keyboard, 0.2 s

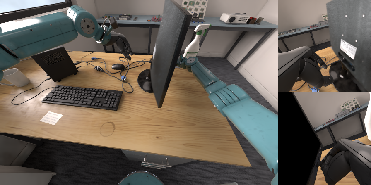R 171 357 638, -86 37 34, 37 0 93, 0, tips 21 44 80, 17 48 124, 6 43 75. L -46 229 446, 52 85 -4, -12 3 -99, 15, tips 15 -26 125, 15 -68 125, 6 -43 74. Base. Camera 440, 0 76 66, 100 0 0

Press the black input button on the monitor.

R> a4 w1
